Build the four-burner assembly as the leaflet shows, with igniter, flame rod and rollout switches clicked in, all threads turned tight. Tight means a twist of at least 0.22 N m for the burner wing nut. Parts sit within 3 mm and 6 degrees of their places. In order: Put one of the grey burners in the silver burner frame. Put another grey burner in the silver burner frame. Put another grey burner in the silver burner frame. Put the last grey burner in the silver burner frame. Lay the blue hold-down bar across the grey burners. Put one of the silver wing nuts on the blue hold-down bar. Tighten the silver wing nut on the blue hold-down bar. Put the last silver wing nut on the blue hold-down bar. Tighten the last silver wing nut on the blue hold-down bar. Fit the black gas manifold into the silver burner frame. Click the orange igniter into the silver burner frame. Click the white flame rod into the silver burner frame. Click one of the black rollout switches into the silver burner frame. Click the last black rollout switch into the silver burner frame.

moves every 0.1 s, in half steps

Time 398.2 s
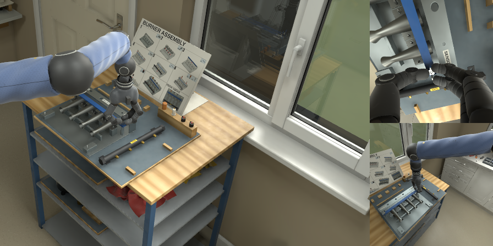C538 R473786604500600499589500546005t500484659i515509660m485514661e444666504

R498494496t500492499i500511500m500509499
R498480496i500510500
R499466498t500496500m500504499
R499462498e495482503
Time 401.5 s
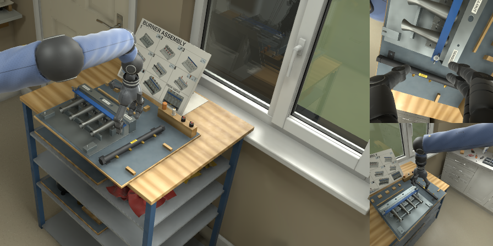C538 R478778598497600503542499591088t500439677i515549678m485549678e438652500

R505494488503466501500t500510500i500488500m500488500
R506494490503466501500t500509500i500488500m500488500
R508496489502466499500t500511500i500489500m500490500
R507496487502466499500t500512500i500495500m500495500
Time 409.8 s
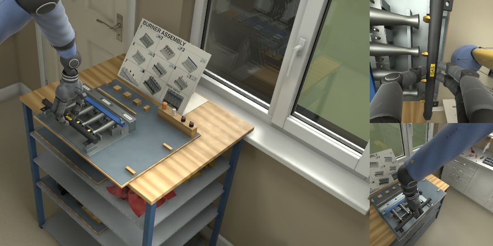C538 R419786602493600493435490424018t500479675i515520677m485519678e419621527

hold
hold
hold
R498494496
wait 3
R500504500496500502500
R502514504492500502500
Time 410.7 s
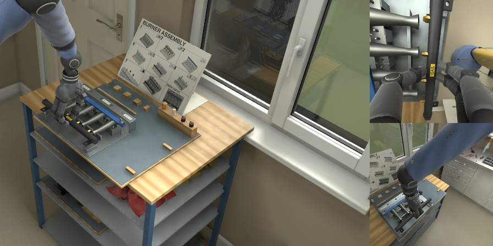C538 R419787602493599492435489424018t500479675i515520677m485519678e420622528

R502518504492500502500t500537480m500468484
R501512502
R498510496
R498508496
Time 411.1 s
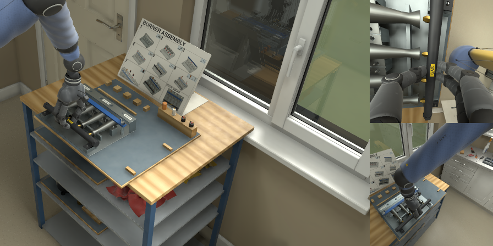C538 R420791603491599489435486425018t500479676i515520677m485519678e422625533

R498502496
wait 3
R496498497t500520492i500483494m500483494
Rt500499500i500499500m500499500
Rt500499500i500501500m500501500
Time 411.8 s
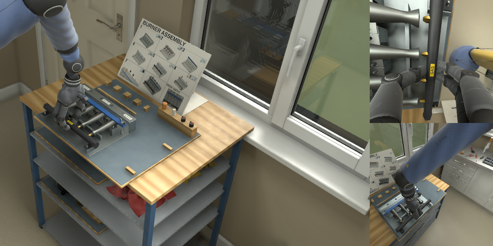C538 R420792603492599489435486425021t500477676i515521678m485520678e422626534

R499498498t500498500i500503500m500503500
R499498498t500498500i500504500m500504500
Rt500496500i500505500m500506500
Rt500495500
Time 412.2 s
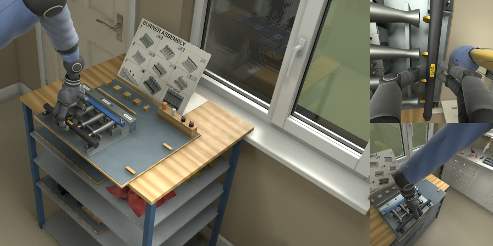C538 R420792603492599489435486425029t500474676i515525678m485525678e422626534

Rt500497500m500503500
R497492499t500500501i500499500m500499500
R499476498t500505499i500496499m500495499
R502458499t500502500i500498500m500498500
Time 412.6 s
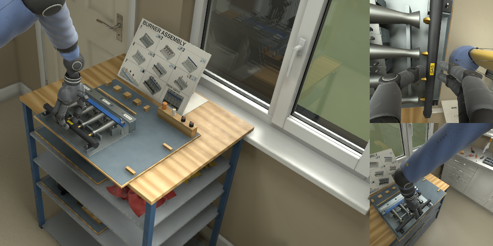C538 R420789603492599489435486425027t500474676i515525678m485524678e422625533

R519452506
R539456516502500499500
R571466529504500498500
R594476540504500498500e504508525
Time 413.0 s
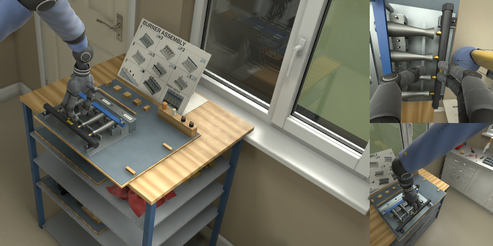C538 R431781608492599490435488425028t500474676i515525678m485524678e419621531

R608482546504500498500e507516537
R609482548504500496500e510520538
R611482547504502496500e515526539
R610484545506502495500e516530546
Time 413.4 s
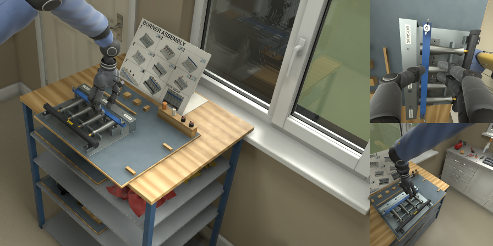C538 R456778618494600493435490425028t500474676i515525678m485525678e420624539

R613488546506500495500e518536549
R611490547
R609490548504500496500
R612490549506500495500
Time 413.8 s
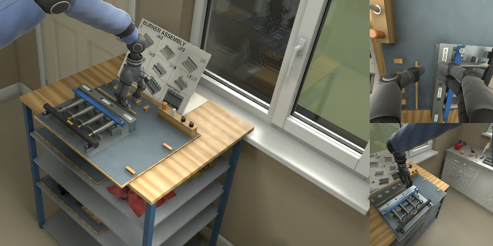C538 R480777629495600495434494425028t500474676i515525678m485525678e423631549

R611488547506500495500
R610488545505500493500
R600490544505500493500
R589490538506500495500
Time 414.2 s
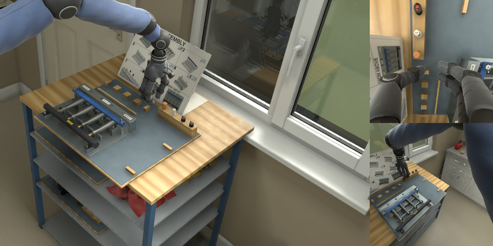C538 R501775637498600498434497425028t500474676i515525678m485525678e426641562

R565492528
R542494517
R517494507503500496500
hold
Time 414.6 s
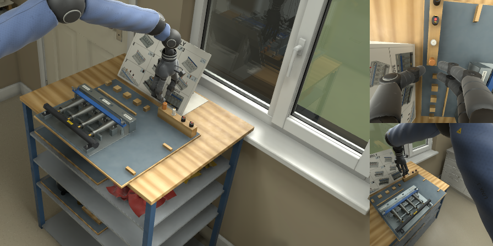C538 R512775642499600500434499425028t500474676i515525678m485525678e427647568

R496496497
hold
hold
hold
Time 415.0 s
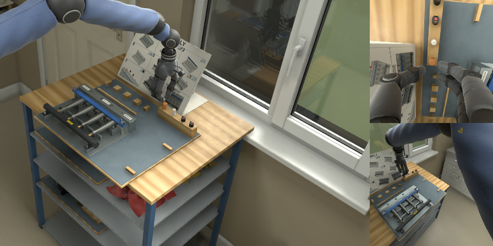C538 R512775642500600500434500425028t500474676i515525678m485525678e427647568

hold
hold
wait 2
R497512495
R498528492
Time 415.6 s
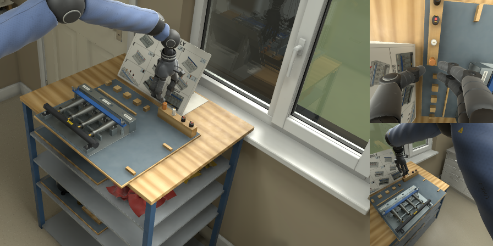C538 R512776642500600500434500425028t500474676i515525678m485525678e427647567

R498534492
R497530495t500503500i500496500m500496500
R496526497t500504500i500495500m500495500
R496520497t500504500i500495500m500495500
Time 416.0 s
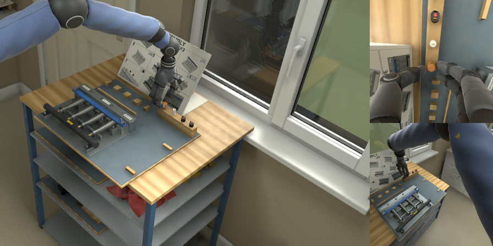C538 R512784641500600500434500425023t500476676i515522678m485522678e429651567

R496510497t500504500i500495500m500495500
Rt500504500i500495500m500495500
Rt500504500i500495500m500495500
Rt500504500i500495500m500494500
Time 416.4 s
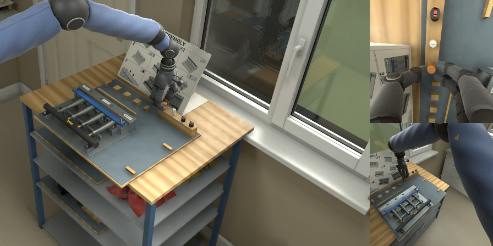C538 R512785641500600500434500425014t500480676i515517678m485517678e430652567

Rt500499500i500500499m500494500
Rm500494500
Rm500494500
Rt500508497i500493498m500495497
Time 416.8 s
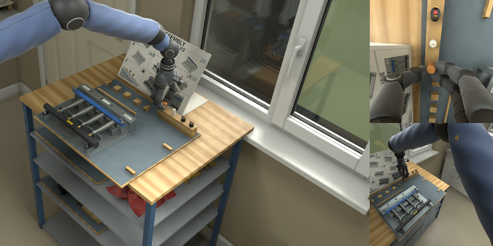C538 R512785641500600500434500425011t500479677i515518678m485509678e430652567

Rt500524490i500481493m500485492
Rt500535481i500471487m500476486
Rt500535479i500467483m500477486
Ri500465482m500484490
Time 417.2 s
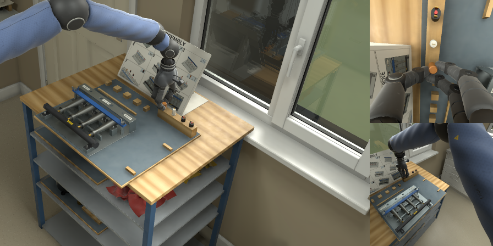C538 R512786641500600500434500425000t500486674i515518678m485495671e430652567

R496492497t500533480i500464482m500487492
R496482497
R496466497
R496448497
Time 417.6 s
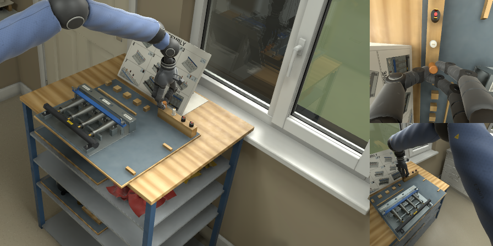C538 R512784641500600500434500425000t500487674i515518678m485495671e429651567

R494440496
R484450499
R468464503498502501500
R437480507496506502500t500531482i500463481
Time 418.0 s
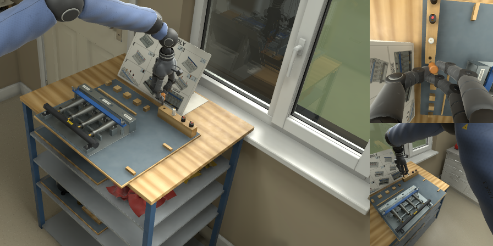C538 R510774641500600500434500425000t500487674i515518678m485495671e426644566

R406488514495508503500
R385490515495508503500
R374488516496508504500
R369488516496510504500
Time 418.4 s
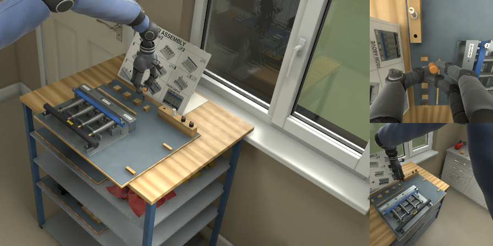C538 R490772645499600497430497429000t500487674i515518678m485495671e422636563

R372490517496510504500
R375490518494510505500i500462480
R372490517494510505500
R372490517494510505500
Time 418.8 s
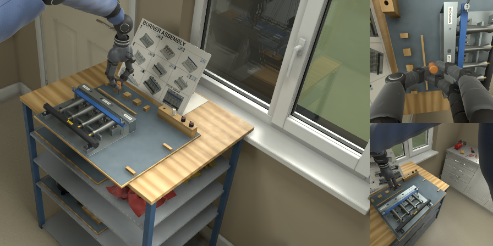C538 R459770650496600493425492435000t500487674i515518678m485495671e418630562

R376488515495510503500
R393492514495508503500
R413496510496506504500
R445502507
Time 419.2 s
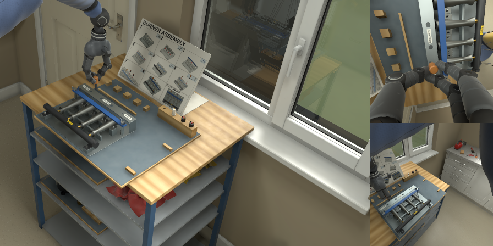C538 R436769653494599490421489440000t500487674i515518678m485495671e415628564

R472506503499502503500
R488504499
hold
R498496496501500502500
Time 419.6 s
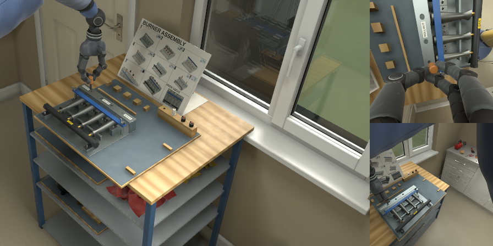C538 R433770654493599489420488441000t500487674i515518678m485495671e416628564

Rt500530483i500461479
hold
hold
hold
R499504503499500498500
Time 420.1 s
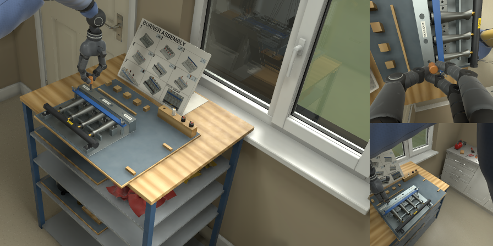C538 R433770654492599490421488441000t500487674i515518678m485495671e416629564

R500512504497500499500
R500512504497500499500
R500508500
R499506498
